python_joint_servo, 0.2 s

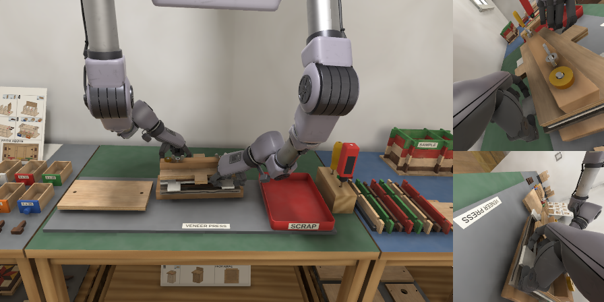R joints -42 -3 81 -101 34 24, 145 -93 919, 42 -4 -91, 21 98 6, 20, tips 15 23 109, 23 71 110, 5 44 67, -12 41 58, -27 38 54. L joints -7 -1 68 -137 61 71, 317 66 915, 8 -1 -100, -7 100 -1, 19, tips 15 -23 109, 23 -71 109, 5 -43 66, -12 -41 59, -27 -38 54. Torso joints 769. Base. Camera -712 111 1467, 88 -20 -44, -20 -98 5
right.servo_j([-0.726, -0.057, 1.410, -1.764, 0.588, 0.427])
right.gripper.move(0.020)
right.move_thumb(0.015, 0.023, 0.109)
right.move_index(0.023, 0.071, 0.110)
right.move_middle(0.005, 0.044, 0.067)
right.move_ring(-0.012, 0.041, 0.058)
right.move_little(-0.027, 0.038, 0.054)
left.servo_j([-0.115, -0.010, 1.186, -2.393, 1.073, 1.242])
left.gripper.move(0.019)
left.move_thumb(0.015, -0.023, 0.109)
left.move_index(0.023, -0.071, 0.109)
left.move_middle(0.005, -0.043, 0.066)
left.move_ring(-0.012, -0.041, 0.059)
left.move_little(-0.027, -0.038, 0.054)
torso.move(0.769)
base.move(0.000, 0.000, 0.000)

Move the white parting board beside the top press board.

right.servo_j([-0.736, -0.053, 1.435, -1.781, 0.596, 0.451])
right.gripper.move(0.005)
right.move_thumb(0.017, 0.039, 0.103)
right.move_index(0.022, 0.055, 0.102)
right.move_middle(0.005, 0.044, 0.064)
right.move_ring(-0.012, 0.042, 0.056)
right.move_little(-0.027, 0.039, 0.052)
left.servo_j([-0.122, -0.009, 1.215, -2.398, 1.092, 1.257])
left.gripper.move(0.004)
left.move_thumb(0.017, -0.039, 0.103)
left.move_index(0.022, -0.055, 0.102)
left.move_middle(0.005, -0.043, 0.065)
left.move_ring(-0.011, -0.042, 0.057)
left.move_little(-0.027, -0.039, 0.052)
